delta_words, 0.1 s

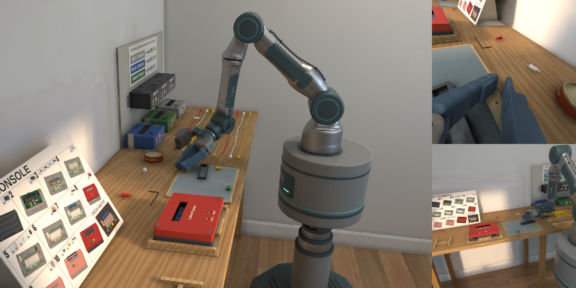R -111 638 1472, -63 51 -58, -63 9 77, 13. Base. Camera 660, 1 35 94, 100 -4 0

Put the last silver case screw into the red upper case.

R left 1 down 2 B500500500
